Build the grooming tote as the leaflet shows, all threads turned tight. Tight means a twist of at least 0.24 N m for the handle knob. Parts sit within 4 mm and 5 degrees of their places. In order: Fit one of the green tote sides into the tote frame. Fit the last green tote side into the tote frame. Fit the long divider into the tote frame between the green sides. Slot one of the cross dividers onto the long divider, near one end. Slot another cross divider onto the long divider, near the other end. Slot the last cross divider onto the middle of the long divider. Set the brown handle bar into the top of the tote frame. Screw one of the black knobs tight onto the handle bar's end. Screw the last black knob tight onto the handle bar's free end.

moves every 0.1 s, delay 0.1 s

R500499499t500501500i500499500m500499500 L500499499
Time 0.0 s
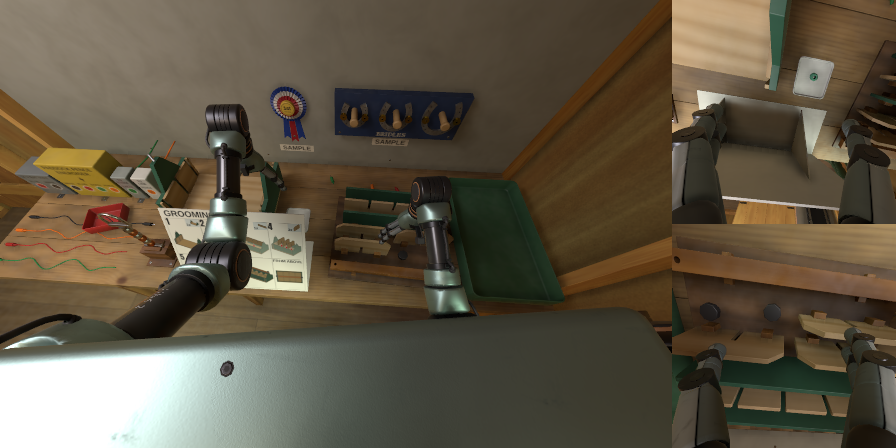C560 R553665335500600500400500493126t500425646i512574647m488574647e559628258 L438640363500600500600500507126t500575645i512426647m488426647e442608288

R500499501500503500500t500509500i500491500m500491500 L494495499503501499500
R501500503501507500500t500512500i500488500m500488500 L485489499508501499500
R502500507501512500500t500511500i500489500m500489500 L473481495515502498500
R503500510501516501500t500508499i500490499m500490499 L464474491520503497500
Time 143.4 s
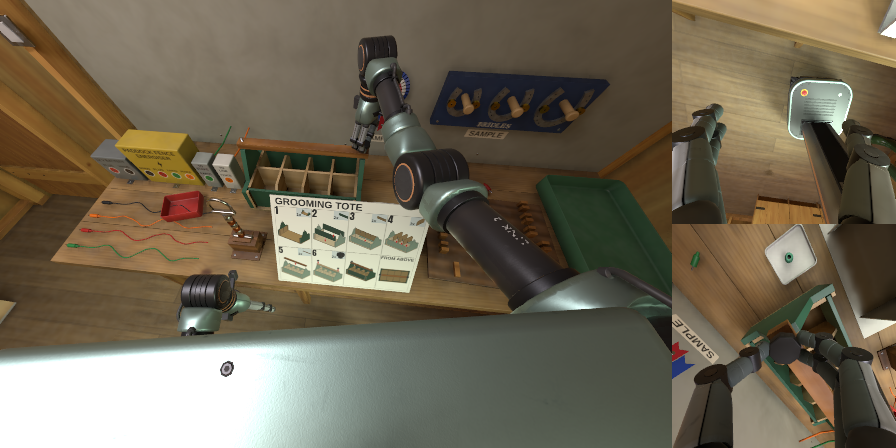C560 R519621392500600499428499431027t500477645i512522646m488521646e538575316 L432678279500600500600500507126t500575645i512426647m488426647e434621199

R501499497500557500500
R500499497500558500500
R500499496500557500500
R500499496500557500500
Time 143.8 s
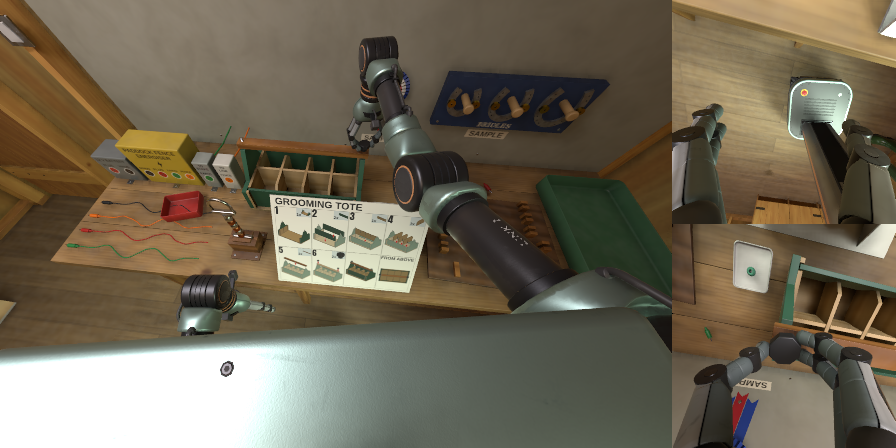C560 R519621392499600500400499505027t500477645i512521646m488521647e538577315 L432678279500600500600500507126t500575645i512426647m488426647e434621199

R500499497500557500500
R499499496500557500500
R499499496500558500500
R499499497499556500500
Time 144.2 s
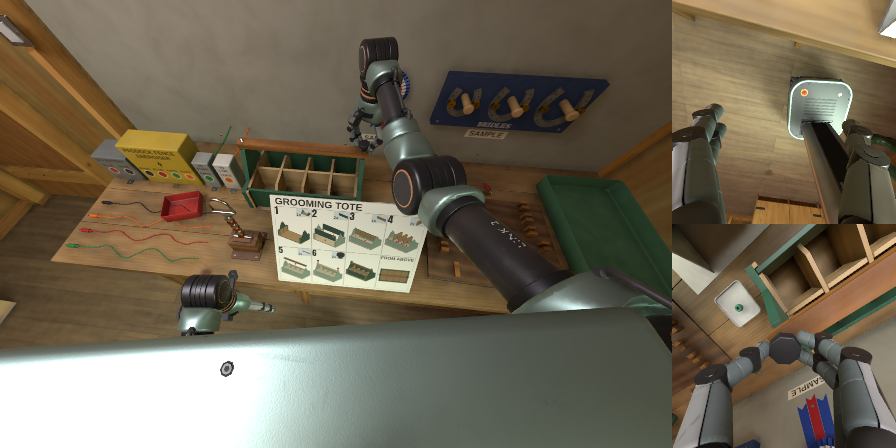C560 R519621392499600501434499576027t500477645i512521646m488521647e537578315 L432678279500600500600500507126t500575645i512426647m488426647e434621199

R499499497499557500500
R498499497500557500500
R498499497500558500500
R498499498500558500500
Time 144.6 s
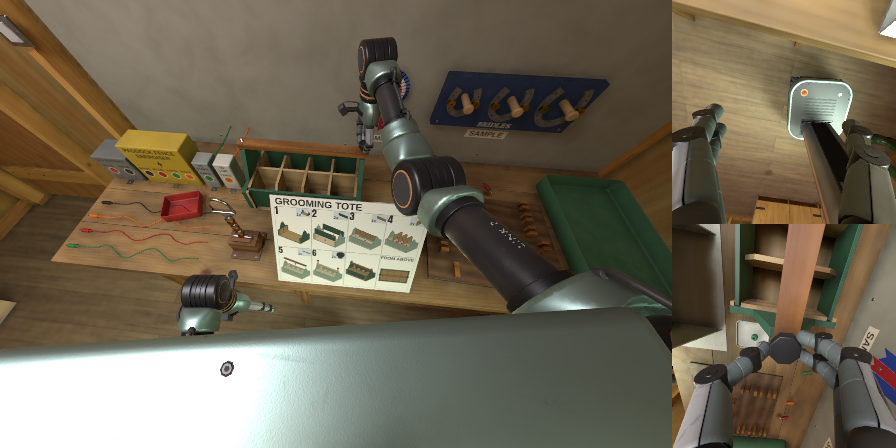C560 R519621392500600501519499598027t500478645i512522646m488521647e537578315 L432678279500600500600500507126t500575645i512426647m488426647e434621199

R498499498500557500500
R498499498500558500500
R498499499500557501500
R499499499500557501500
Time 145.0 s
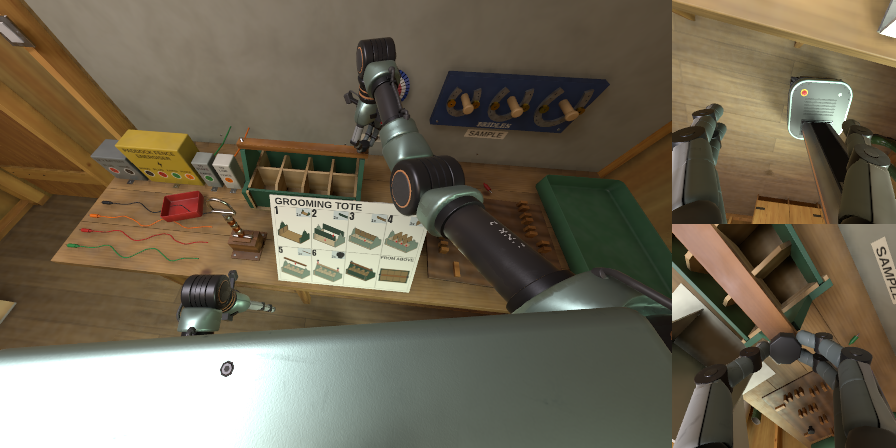C560 R519621392500600501584499554027t500478645i512522646m488521647e537578315 L432678279500600500600500507126t500575645i512426647m488426647e433621199

R499499499500556500500
R499499499500557500500
R499499499500558500500
R500499499500557501500
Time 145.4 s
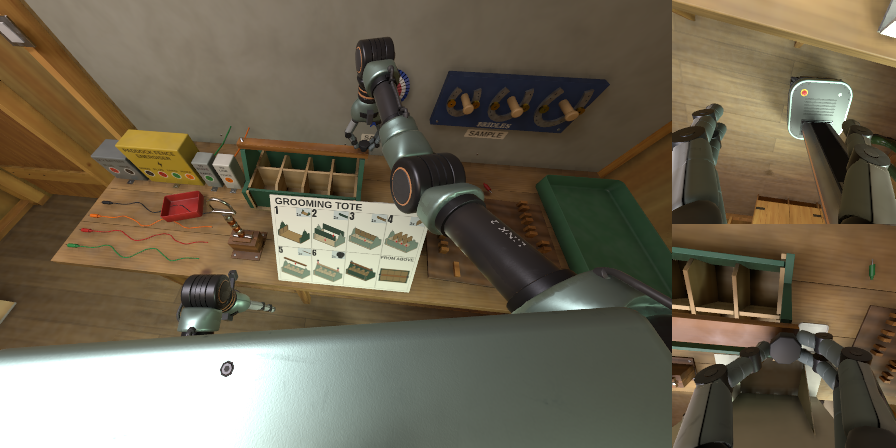C560 R519621392501600500599499486027t500478645i512522646m488521647e537576315 L432678279500600500600500507126t500575645i512426647m488426647e434621199

R500499499500557501500
R500499499500556500500
R500499499500548500500
R500499499501538500500
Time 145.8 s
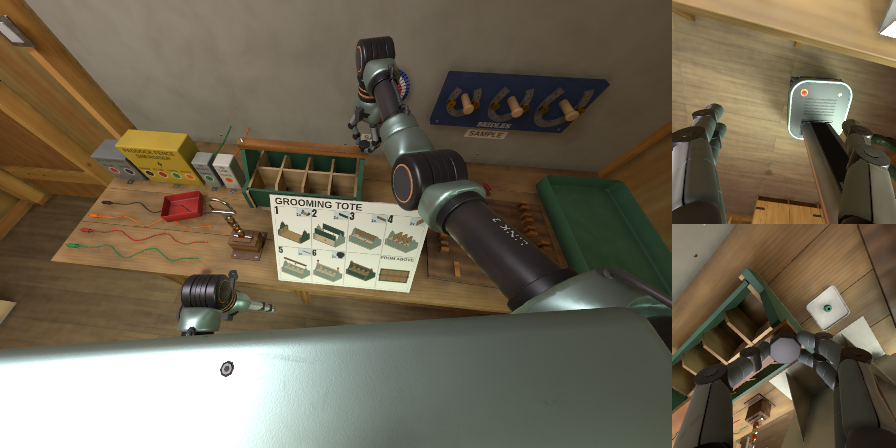C560 R519621392501600499556499417027t500478645i512522646m488521647e537575316 L432678279500600500600500507126t500575645i512426647m488426647e434621199

R500499499501522500500t500515495i500489496m500487495
Rt500516494i500488496
hold
R500499499500500501500
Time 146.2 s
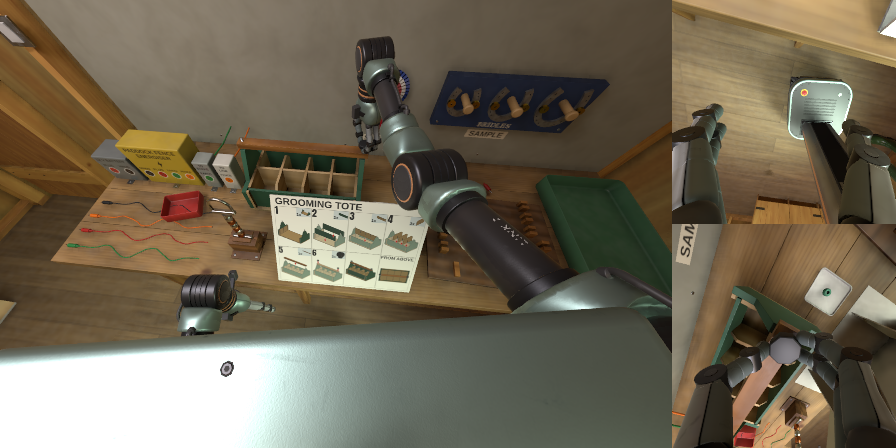C560 R519621392501600500545499411027t500477645i512522646m488521646e537575316 L432678279500600500600500507126t500575645i512426647m488426647e434621199

Rt500517494m500486495
hold
Rt500511497i500492498m500491498
R500499498500497500500t500504499i500497499m500497499
R500499498500494500500t500499500i500501500m500501500
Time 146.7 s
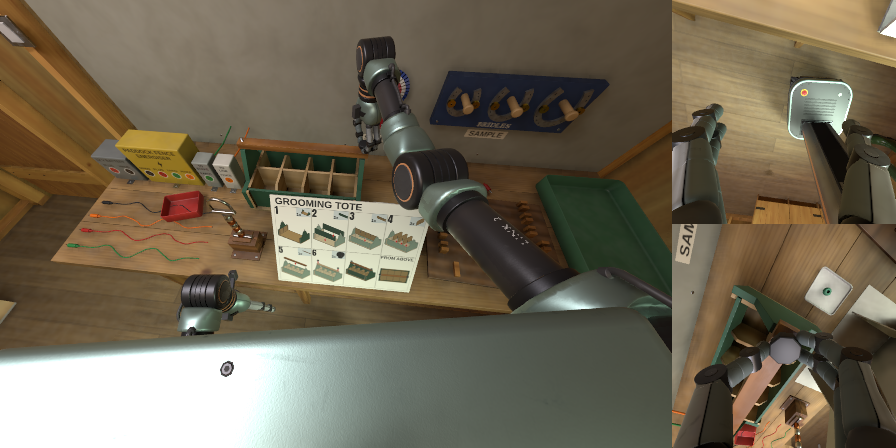C560 R519621392500600499547499412027t500477645i512522646m488522647e537575316 L432678279500600500600500507126t500575645i512426647m488426647e434621199

R500499498500485500500t500498500i500502500m500502500
R500499498500474500500t500497500i500503500m500503500
R500499498501460500500t500496500i500504500m500504500
R500499498501450500500t500496500i500504500m500505500
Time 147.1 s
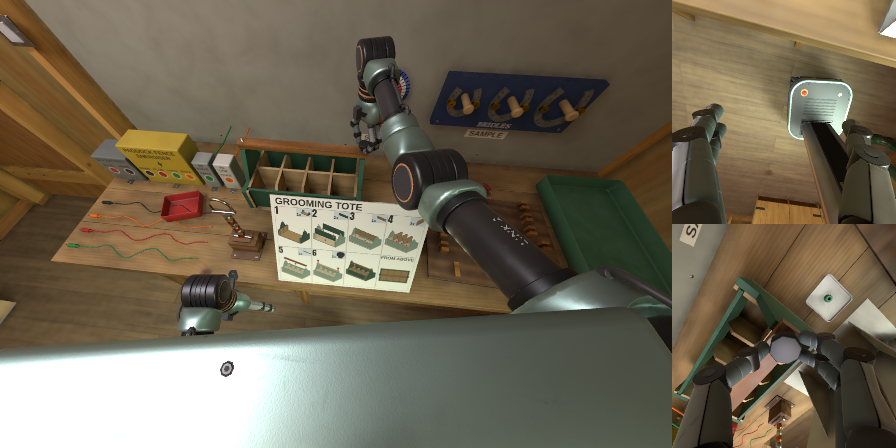C560 R519621392501600500575499433034t500474646i512526646m488525647e537576316 L432678279500600500600500507126t500575645i512426647m488426647e434621199

R500499498500445500500
R501499498500444500500
R501499498500443500500
R501499498500442500500
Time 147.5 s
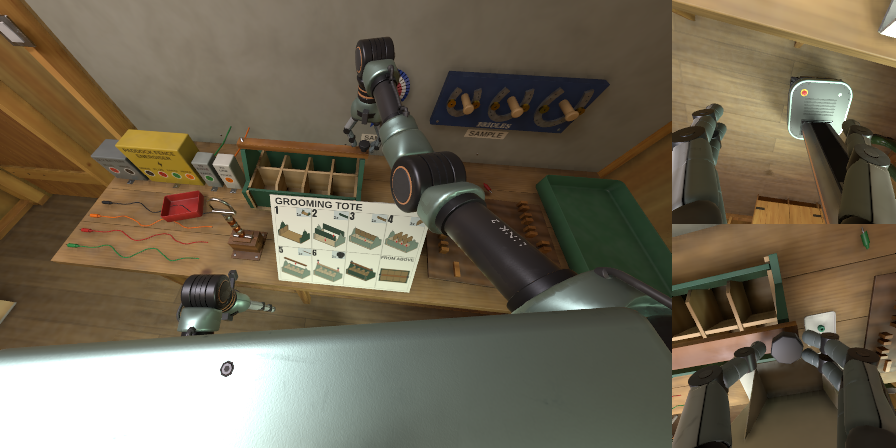C560 R518622392501600500600499506040t500471646i512528647m488528647e537577315 L432678279500600500600500507126t500575645i512426647m488426647e434621199

R501498498500442500500
R501499497500443500500
R501499497500443500500
R501499498500443500500
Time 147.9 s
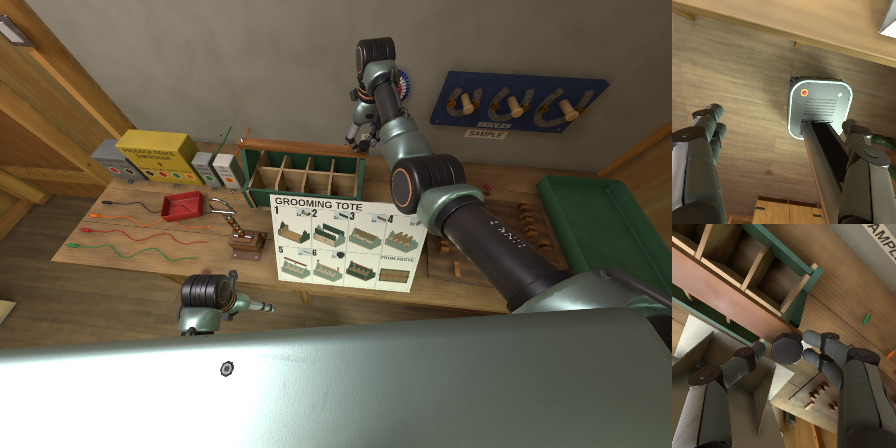C560 R519621391500600501564499577040t500471646i512528647m488528647e537578315 L432678279500600500600500507126t500575645i512426647m488426647e434621199

R501499498500442500500
R502499498500442500500
R502499498500443501500
R502499499500442501500
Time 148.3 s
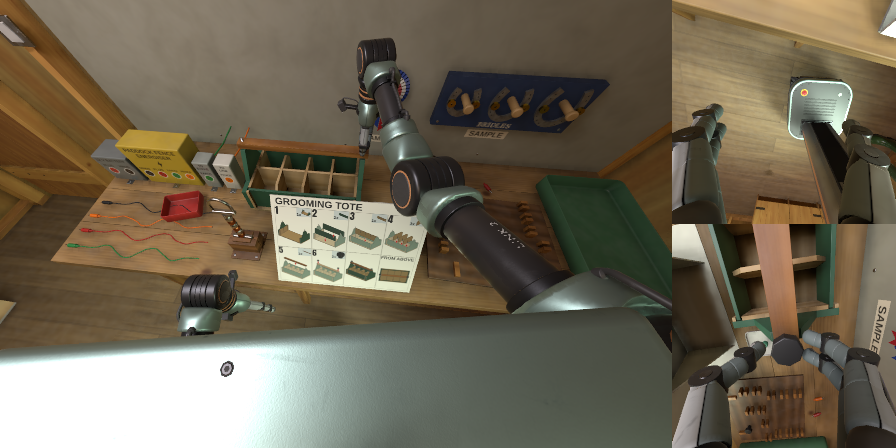C560 R519621391500600501497499600040t500471646i512528647m488528647e537578315 L432678279500600500600500507126t500575645i512426647m488426647e434621199

R502499499500443500500
R501499499501443500500
R501499499501443500500
R501499499500442500500
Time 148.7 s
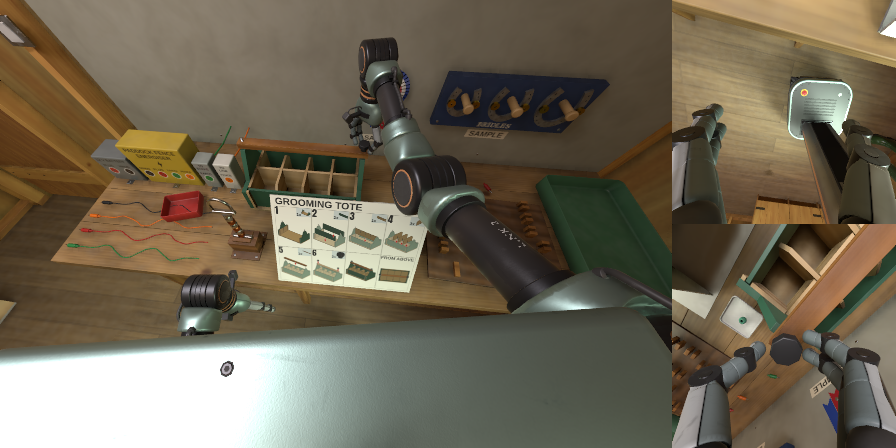C560 R519622391499600500426499567040t500471646i512528647m488528647e538578315 L432678279500600500600500507126t500575645i512426647m488426647e434621199

R501498500500442500500
R501499500500443500500
R501499499500443500500
R501499499500444500500
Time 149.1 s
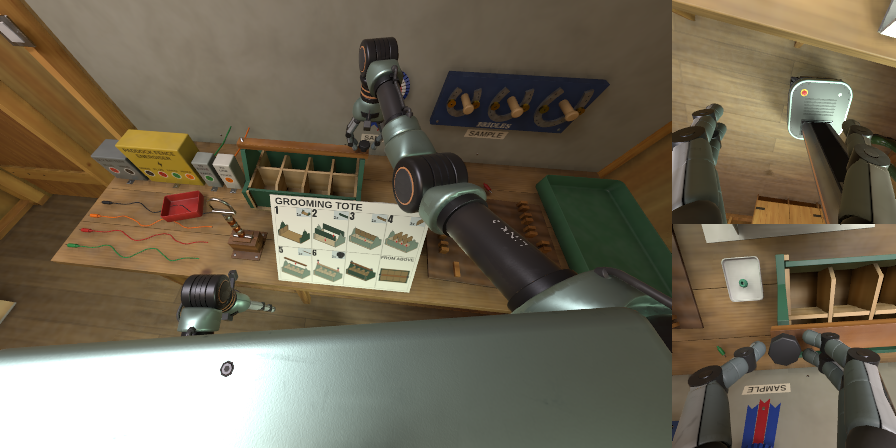C560 R519622392499600499400499492040t500471646i512528647m488528647e538576316 L432678279500600500600500507126t500575645i512426647m488426647e434621199

R500499499500442500500
R500499499501442500500
R500498499501443500500
R500499499500445500500
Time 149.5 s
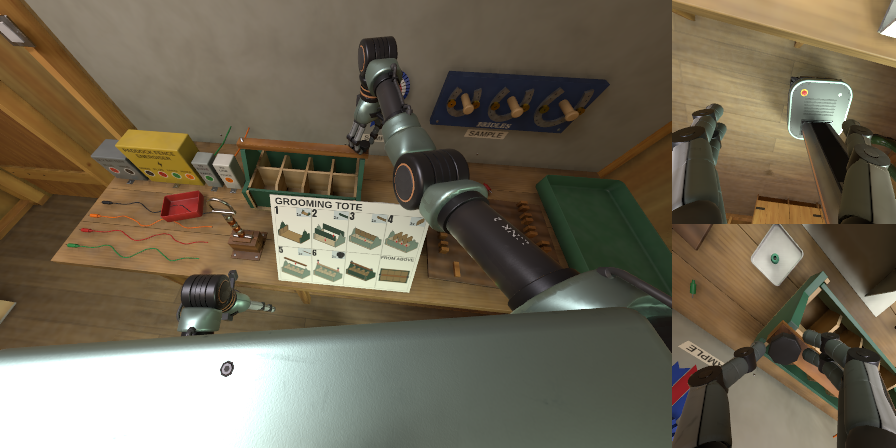C560 R519621392500600499437499422040t500471646i512528647m488528647e538576316 L432678279500600500600500507126t500575645i512426647m488426647e434621199

R500499499500451500500
R500499499500461500500
R500499498500477500500
hold
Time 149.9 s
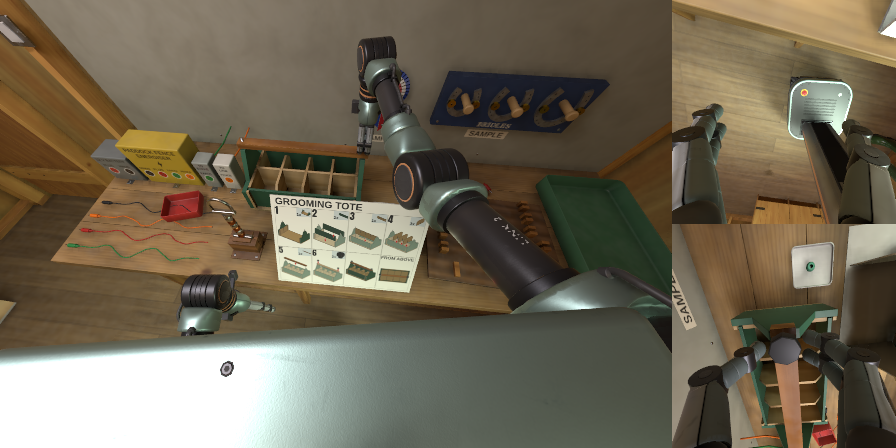C560 R519621392500600499498499400040t500471646i512528647m488528647e537575316 L432678279500600500600500507126t500575645i512426647m488426647e434621199

hold
hold
R501499499500503500500t500505500i500495500m500495500
R501499499500505500500
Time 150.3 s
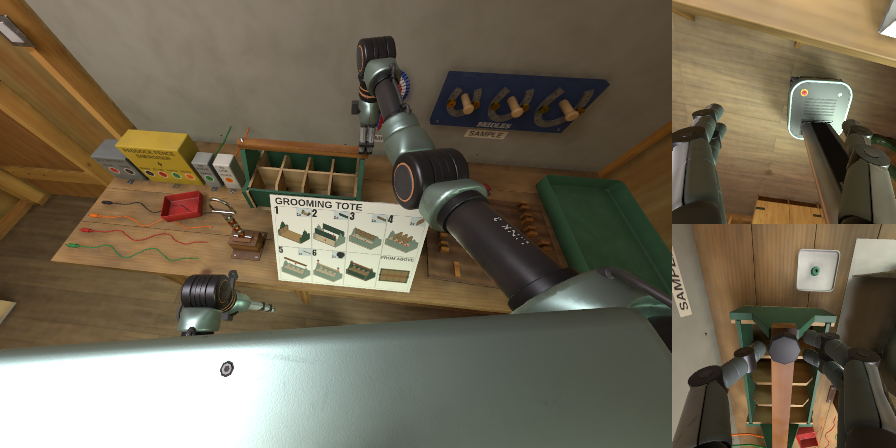C560 R519621392500600499497499400039t500472646i512528647m488528647e537575316 L432678279500600500600500507126t500575645i512426647m488426647e434621199

R501499499501506500500t500505500i500495500m500495500
R501499498501508500500t500505500i500495500m500495500
R500499498500515500500t500505500i500495500m500495500
R501499498500525500500t500500499i500501500m500494500
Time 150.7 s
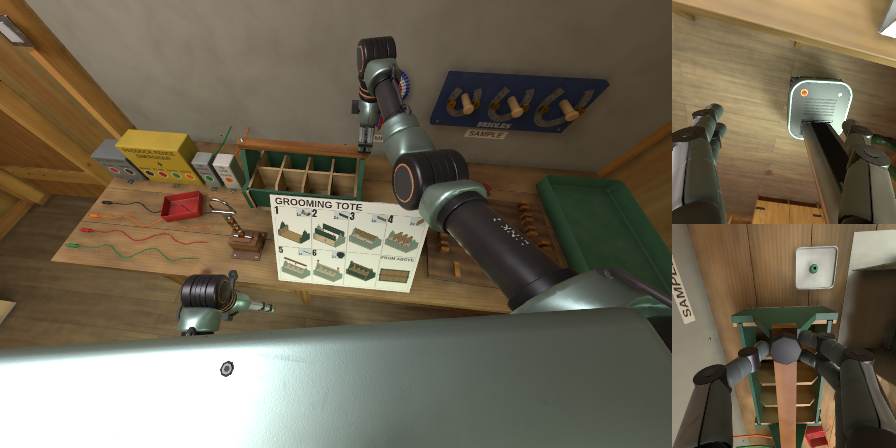C560 R519621392500600500488500401030t500476646i512523647m488523647e537575316 L432678279500600500600500507126t500575645i512426647m488426647e434621199

R501499498500539500500t500507498i500496499m500495499
R501499498500551500500t500514495i500491497m500491497
R501499498500556500500t500517494i500489496m500490496
R501499497500558500500t500513496i500492498m500492497
